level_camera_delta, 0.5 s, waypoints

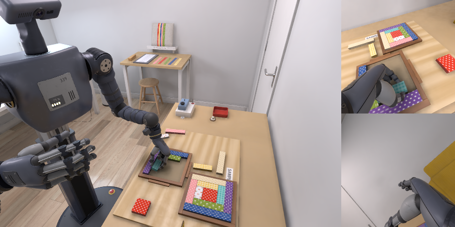R -215 269 330, 65 -5 76, 72 -26 -64, 96, tips 15 -12 123, 21 106 124, 4 106 125, -13 107 122, -28 104 102. L -87 713 669, -38 88 -30, -91 -29 29, 14, tips 15 -26 124, 15 -66 126, 7 -45 62, -10 -42 56, -22 -42 51. Base. Camera 751, -1 53 85, 100 3 0

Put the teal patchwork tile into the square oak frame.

R500500500 L499501505500500500486t502488497i502512497m500500500r500500500l501501500 B500500500
